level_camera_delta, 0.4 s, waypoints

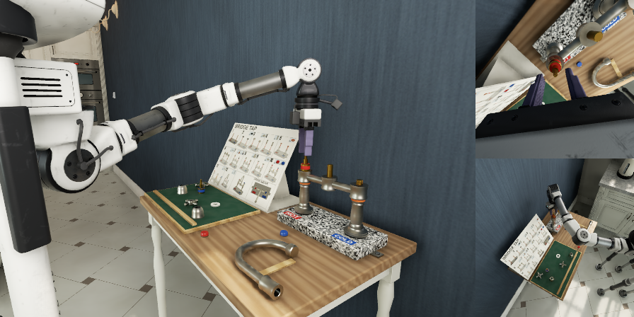R 197 150 828, 0 100 -1, 9 -1 -100, 39. Base. Camera 372, 0 20 98, 100 1 0

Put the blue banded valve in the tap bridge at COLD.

R435493528500479500503 B500500500
